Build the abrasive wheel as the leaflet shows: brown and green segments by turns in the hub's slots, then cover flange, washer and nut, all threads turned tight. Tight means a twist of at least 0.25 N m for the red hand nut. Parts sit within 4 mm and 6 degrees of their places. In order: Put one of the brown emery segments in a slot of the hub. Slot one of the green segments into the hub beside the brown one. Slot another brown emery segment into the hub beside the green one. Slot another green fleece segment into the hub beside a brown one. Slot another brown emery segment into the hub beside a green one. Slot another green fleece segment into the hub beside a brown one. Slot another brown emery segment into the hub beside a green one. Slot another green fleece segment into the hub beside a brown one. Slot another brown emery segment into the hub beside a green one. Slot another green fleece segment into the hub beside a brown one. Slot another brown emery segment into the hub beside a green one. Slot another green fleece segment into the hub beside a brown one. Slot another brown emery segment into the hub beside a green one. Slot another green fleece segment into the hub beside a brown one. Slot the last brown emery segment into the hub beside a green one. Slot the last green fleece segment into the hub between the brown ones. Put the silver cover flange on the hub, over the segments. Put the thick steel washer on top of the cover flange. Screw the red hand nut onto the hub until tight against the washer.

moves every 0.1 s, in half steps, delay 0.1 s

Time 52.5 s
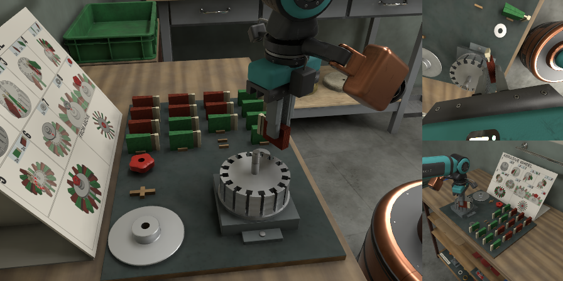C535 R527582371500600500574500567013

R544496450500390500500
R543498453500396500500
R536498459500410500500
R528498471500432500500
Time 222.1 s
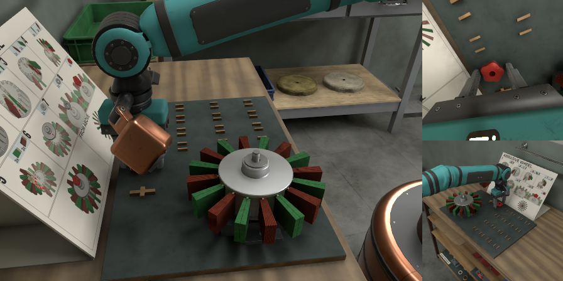C535 R465605381500600500600500497058

R502496501500500500460
R502496501500500500460
R502498501500500500490
R502496501500500500490
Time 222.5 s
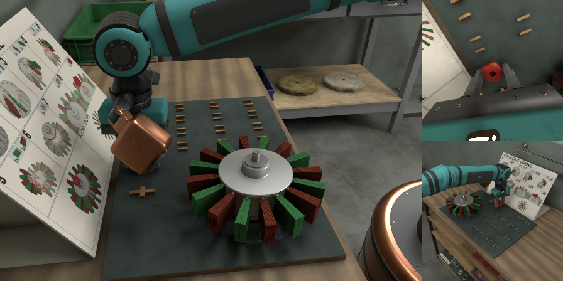C535 R465605381500600500600500497044

R502490501500500500490
R502480501
R502462501
R502444501500498500500
R508432497500492500500
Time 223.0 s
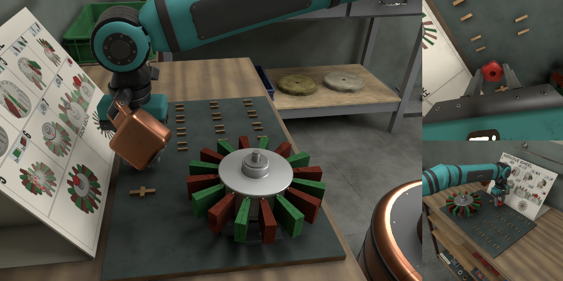C535 R465602381500600500600500498044

R518424493500482500500
R543420482500460500500
R569418469500436500500
R594418457500410500500
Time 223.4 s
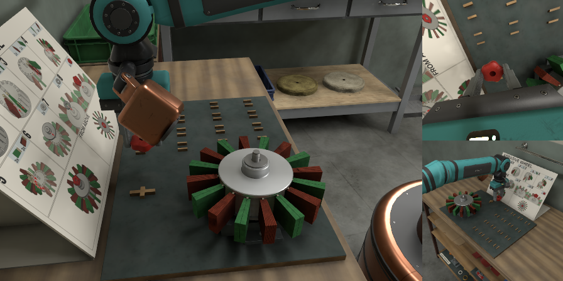C535 R469590380500600500599500511044

R611420447500392500500
R619428444500384500500
R625440442500380500500
R625458442501378498500
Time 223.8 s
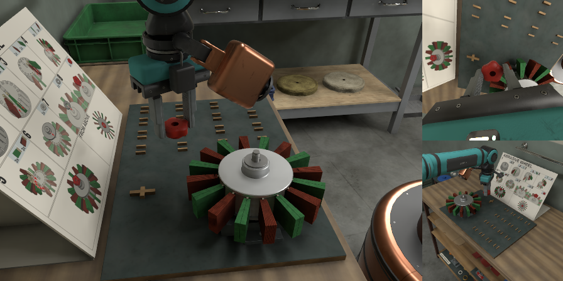C535 R488577370499600500571501570044

R625474440501378498500
R619486444501382498500
R611494449500392500500
R588498460500414500500
